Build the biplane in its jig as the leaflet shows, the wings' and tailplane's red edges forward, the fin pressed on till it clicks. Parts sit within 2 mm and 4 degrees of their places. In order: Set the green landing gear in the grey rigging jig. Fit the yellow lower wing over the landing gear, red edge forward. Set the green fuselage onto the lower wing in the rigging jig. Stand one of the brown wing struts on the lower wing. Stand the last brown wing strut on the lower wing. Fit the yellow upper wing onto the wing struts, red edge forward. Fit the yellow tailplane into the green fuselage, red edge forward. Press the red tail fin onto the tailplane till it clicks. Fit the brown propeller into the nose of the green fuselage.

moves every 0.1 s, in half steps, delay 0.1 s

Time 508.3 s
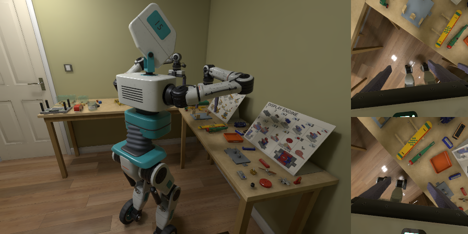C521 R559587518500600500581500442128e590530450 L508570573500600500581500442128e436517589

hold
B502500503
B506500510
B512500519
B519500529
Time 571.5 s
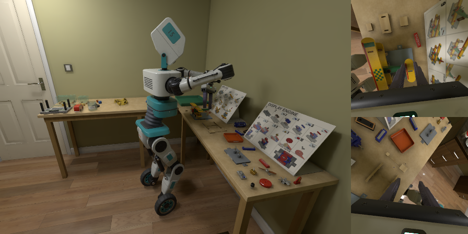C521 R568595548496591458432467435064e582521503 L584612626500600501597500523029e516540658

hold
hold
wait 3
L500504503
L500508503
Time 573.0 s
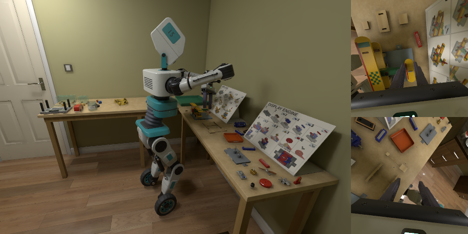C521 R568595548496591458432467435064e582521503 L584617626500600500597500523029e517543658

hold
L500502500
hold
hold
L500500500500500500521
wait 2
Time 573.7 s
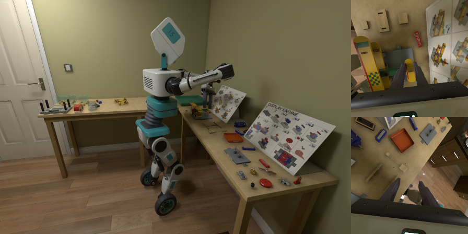C521 R568595548496591458432467435064e582521503 L584618626500600500597500523029e517543658

hold
hold
hold
R500500503503500500536 L500498500
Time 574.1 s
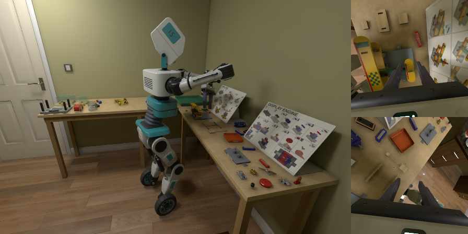C521 R568595548496591458432467435064e582521503 L584618626500600500597500523050e517543658

R504502512507500500500 L500488500
R510502523514502499500 L497474502
R516502545526506498500 L482462513500504500500
R524502565536508495500 L464458525500510500500
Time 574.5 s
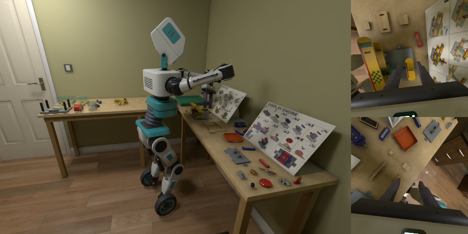C521 R570595554496595469430475433083e582522500 L582613627500600501598500522050e515540660

R526502571541510494500 L437464540500516500500
R525502566540512493500 L417468553498520501500
R520500550531508494500e496504478 L406472558498524501500
R512500529518504497500 L404472559498524501480
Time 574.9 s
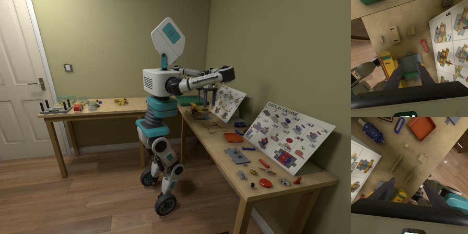C521 R575595567499600496425497434100e582524495 L565605638501600500600499507050e501535676

R504500512509502498500 L414476555500522503500
R501500504 L429480546500518503500
L452486529500512503500
L472492519501508502500
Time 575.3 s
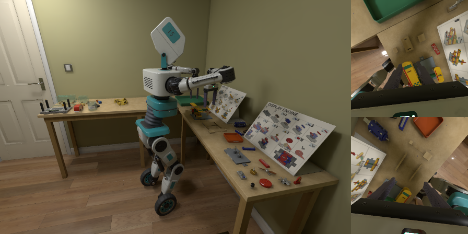C521 R576595569500600500424500435100e581524494 L550601647501600499600499494033e486534687

L489498508
L497500502
hold
hold
hold
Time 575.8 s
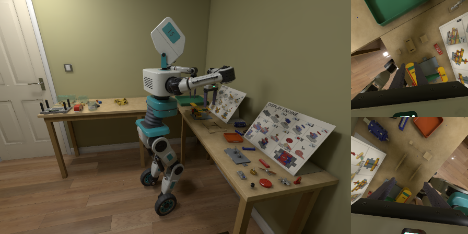C521 R576595569500600500424500435100e581524494 L548601648500600500600500492030e484534687

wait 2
B500500497
B500500493
B499500488
B499500483
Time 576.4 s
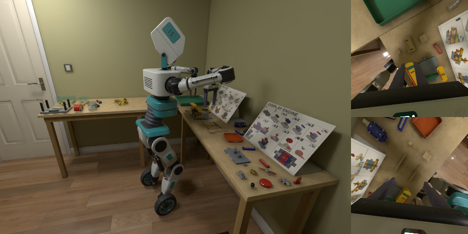C521 R576595567500600500423500436100e580524492 L550601647500600500600500490030e487534687

B499500479
R500500497500502500500 L502500499 B498500474
B498500470
B498500465
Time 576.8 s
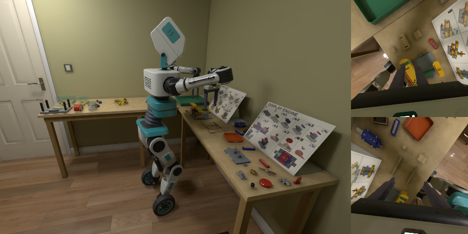C521 R576595558500600500418500443100e573524482 L556601640500600500598500482030e496534685

B497500461
B497500457
B497500453
B497500449
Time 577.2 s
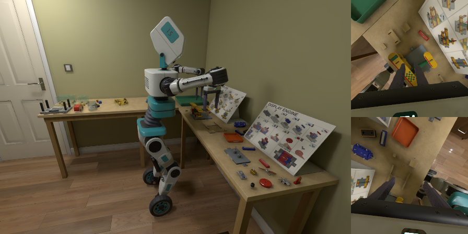C521 R573595543500600500411500455100e561524469 L564601627500600500595500470030e511534680

B497500445
B496501441
B496501438
B496500435
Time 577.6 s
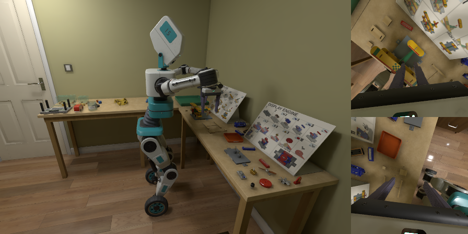C521 R567595524500600500404500471100e541524453 L573601608500600500588500453030e530534670

L500500497 B496500432
L500500497 B496500430
R499500498 B496500427
B495500425
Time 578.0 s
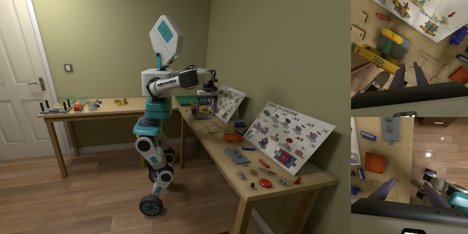C521 R555595503500600500400500493100e515525439 L579601583500600500576500435030e551534653

L500500500500502500500 B495501422
B495501421
L500500500 B495500419
B495500418
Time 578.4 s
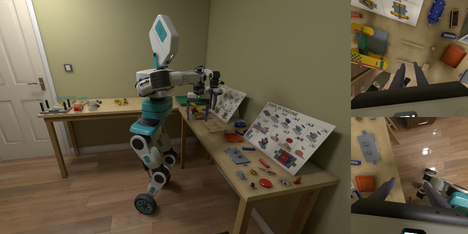C521 R536595483500600500401500517100e481525431 L579601555500600500557500418030e568534629

B495500416
B495501416
B494501415
B494500415
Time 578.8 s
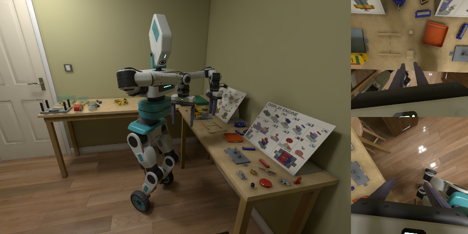C521 R511595468500600500409500542100e445525431 L572601526500600500534500406030e581534600

B495500415
B495500416
B495501416
B495501416
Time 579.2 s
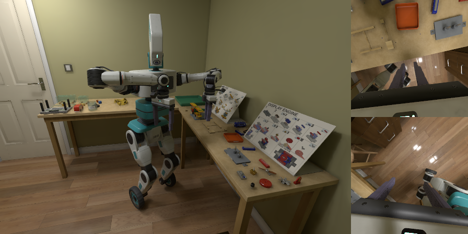C521 R483595459500600500423500564100e410525441 L557601499500600500508500400030e585534569

B495500417
B495500419
B495500421
B495501422
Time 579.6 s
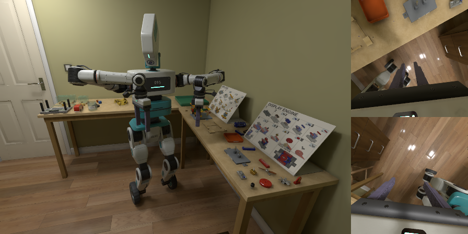C521 R455595458500600500442500582100e379525459 L536601478500600500483500401030e581534539

B495501424
B495500427
B496500429
B496500432
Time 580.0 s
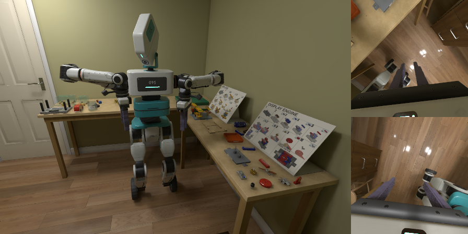C521 R430595463500600500462500593100e357525481 L514601464500600500461500408030e571534513

B496500435
B496500438
B496500441
B497500444
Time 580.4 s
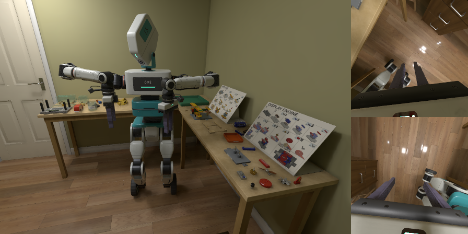C521 R410595472500600500481500598100e342525504 L493601457500600500444500417030e558534493

R502500499 B497501448
B497501452
L503500500 B497500457
B498500461
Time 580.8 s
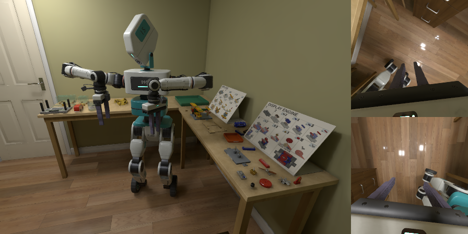C521 R396595481500600500496500600100e334525523 L476601454500600500432500427030e546534480

B498500465
B498500469
B498500473
B499500478
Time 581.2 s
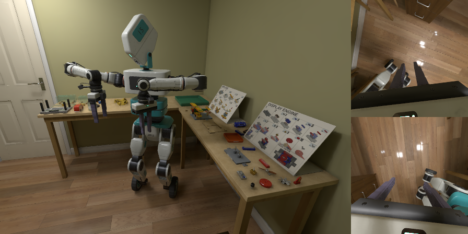C521 R388595488500600500506500600100e330525536 L464601453500600500425500434030e537534473

B499500483
R502500499 L502500499500498500500 B499500487
B499500492
hold
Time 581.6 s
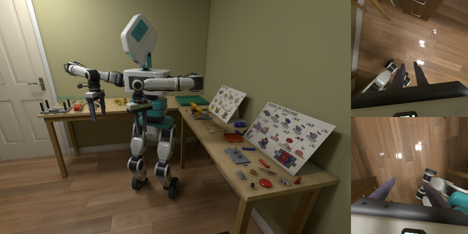C521 R385595491500600500510500600100e328524541 L460600453500600500423500436030e533534470

B503500503
B509500511
B517500520
R500502497 L502502499 B524501529
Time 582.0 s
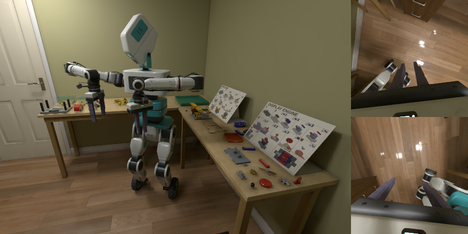C521 R386595486500600500507500600100e328524534 L462600450500600500425500434030e535534469

B530501537
R503500498 B535501544
R502500499500498500500 L502500499 B541502551
B546503557
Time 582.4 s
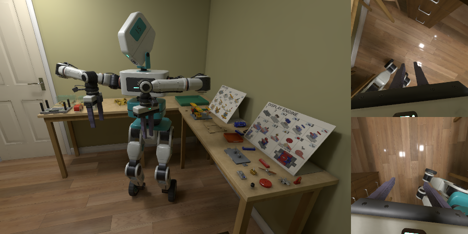C521 R395595462500600500493500600100e332524502 L476600437500600500435500424030e545534465

B551503563
R502500499 B555503568
R502500499 B558504573
B561504576
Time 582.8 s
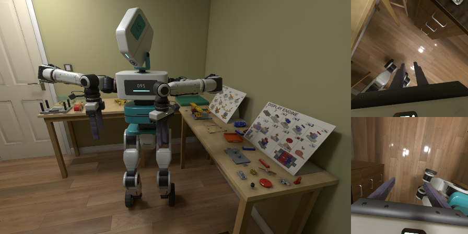C521 R415595428500600500472500596100e345524454 L499600420500600500452500412030e561534462

B563504578
B564505580
B565505581
B564505580
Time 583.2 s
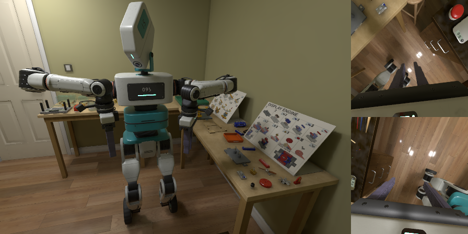C521 R448595394500600500449500586100e373524402 L531600407500600500475500403030e580534463

L501500502 B563505579
B562505577
L501500502 B559504574
B556503569
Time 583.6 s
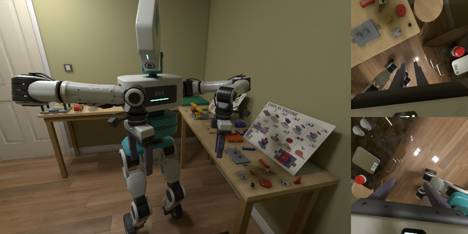C521 R486595370500600500430500572100e411524360 L564601402500600500498500400030e599534469

B552503565
B548503559
L500500500 B542502553
B537502546
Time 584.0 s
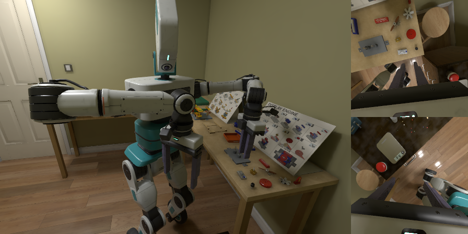C521 R519595357500600500418500557100e448524334 L590601404500600500517500401030e611534476

B531501539
B525501531
R497500500 B518500523
L497498500 B512500515
